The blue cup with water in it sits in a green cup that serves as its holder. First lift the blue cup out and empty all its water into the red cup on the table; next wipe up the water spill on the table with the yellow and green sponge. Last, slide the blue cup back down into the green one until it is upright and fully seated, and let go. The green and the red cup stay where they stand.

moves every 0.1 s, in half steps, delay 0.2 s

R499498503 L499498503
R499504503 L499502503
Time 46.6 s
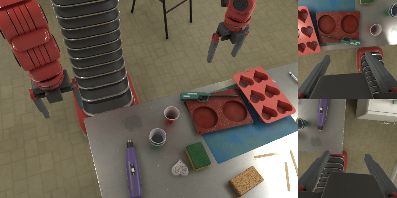C557 R451662337500600500405500468080e425595379 L569670395500600500405500468080e528602422

R499516503e505518497 L499516503e503518496
R498536505e504536498 L499536503e501538497
R498554505e504552498 L498554501e503552496
R499560503e504558498 L498560501e503558496
R499560503e504558498 L498560501e504556498
R499552503e505554497 L499552503e504554498
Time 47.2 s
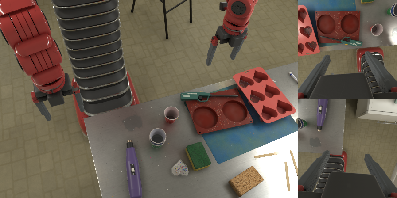C557 R451668337500600500405500468080e425602379 L569676395500600500405500468080e528609422

R497536504e505544497 L499536503e503546496
Re505524497 Le504526495
hold
hold
R500500504 L498500505
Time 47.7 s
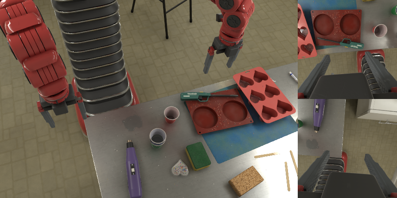C557 R451677337500600500405500468080e425610379 L569684395500600500405500468080e528617422

hold
hold
R510502497496496497500
R522506491492492493500e506506499 L502498504e505512497
R544512480483486484500 L504498507500498500500
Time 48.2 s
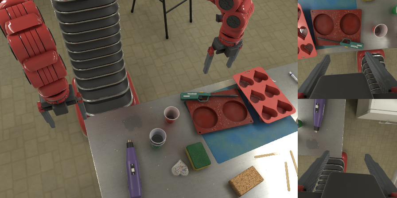C557 R451677337500600500405500468080e425611379 L569684395500600500405500468080e528617422

R565518469475480477500 L507498510
R589524458465472471500 L509498509
R606530452459466465500 L510498511500498500500
R619530447455464460500 L510500511500496500500
R622532448454462459500e498560513 L510500511e513512502
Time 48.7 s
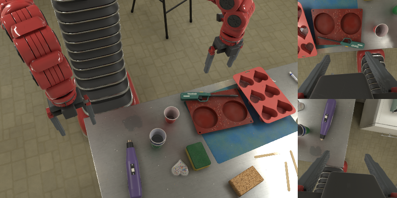C557 R462681331512598487410506456080e425618381 L570684396500600500406500467080e529618423

R618538463454462459500 L510498511
R605542481456466462500 L510498511500498500500
R579538500465476471500 L506500511500498500500
R550526510476484479500 L503498510
R538510516483488484500e506586529 Le505500497
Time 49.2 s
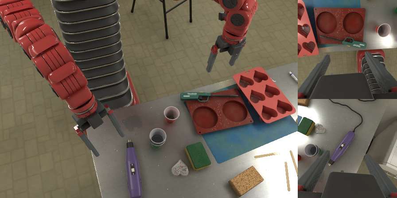C557 R485689323541585468427510433080e425631385 L573685398500600500406500465080e531620424

R530506518487488489500e524606533
R517514516491494491500e543622539 L502498504
R506524512494498492500e544608540
R502528512495500494500e540582538 L502498504500498500500
R507526517495498494500e535562533 L500498504
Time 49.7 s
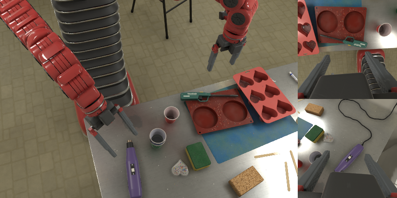C557 R493692325552577463434509426080e429649392 L573685399500600500406500465080e531620424

R512520519493496495500e533548533 L500496504
R514520522493494495500e536548535
R522530534489492492500e550560553 L503498505
R528544549487490489500e565578572 L504498507
R533556559485488488500e568588584 L506498508500498500500
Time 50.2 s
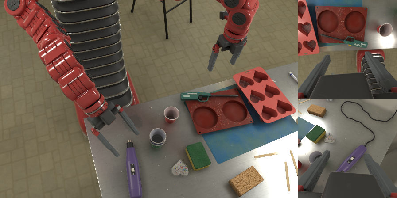C557 R494697328556573461436508424080e436660400 L574684399500600500407500464080e532620424

R539572575481486485500 L507498510
R544586590477484482500 L507498510
R548592597476482481500 L507498510500498500500
R546586593476482481500e514624596 L507498510500496500500
R539570579479484486500 L505498509
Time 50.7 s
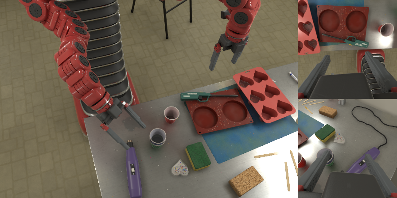C557 R502709341567562459445506417080e448677420 L575685400500600501407500463080e533620425

R530546557483488489500 L504498507
R519526537487492493500
R509514522 L500498504499500498500
L499498503
hold
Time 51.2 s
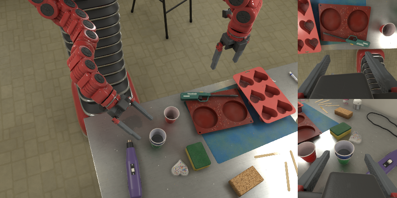C557 R509722354576551459453500412080e448692432 L576685401500600501408500462080e534619425

hold
hold
hold
hold
R496496502 L497494504
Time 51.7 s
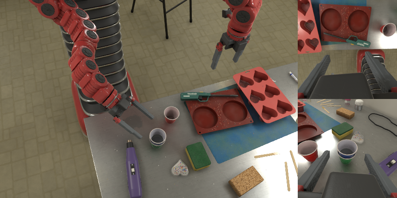C557 R509722355576550459453500412080e448693432 L577685401500600500408500462080e533620425

R496494502 L496494505
hold
hold
hold
R499498503499500498497
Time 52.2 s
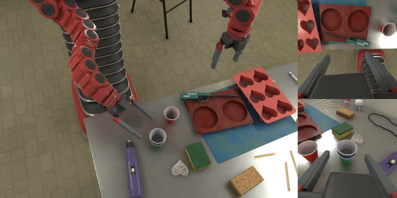C557 R509722355576550459453500412080e448692432 L576684402500600500408500462080e533620425

R503500501
R508504498
R518510491500500500497
R528514485
R536518479
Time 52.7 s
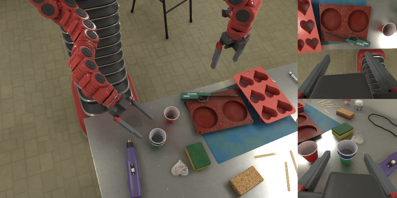C557 R510722355577550459453500412074e448693432 L576684402500600500408500462080e533620425

R541520479
R542522481
R537520481499500498500
R527516483499500498497
R518512491
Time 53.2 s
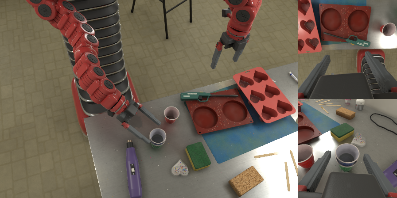C557 R518727351577550460454500411074e448693425 L576684402500600500408500462080e533620425

R506506495500502500497
hold
R500498500
R500498500500500500497
hold
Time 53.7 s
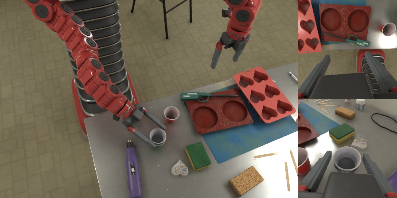C557 R521729349577550459453500412071e448693423 L576684402500600500408500462080e533620425

R498496501499500498497
hold
R498496501500500500497
R499496503500500500500
R498498501500500500497
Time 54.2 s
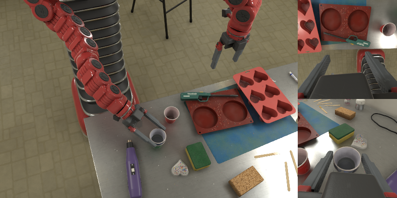C557 R521729349577549459453500412062e448693422 L576684402500600500408500462080e533620425

hold
R498498501500500500497
hold
R499496503500500500497
R499496503500500500497
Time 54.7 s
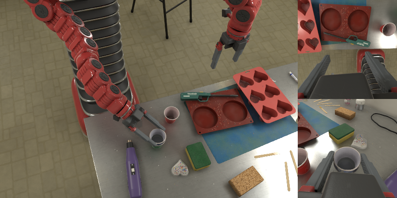C557 R521729349577550459453500412058e448693422 L576684402500600500408500462080e533620425

hold
R498498501500500500497
hold
R498496501500500500497
hold
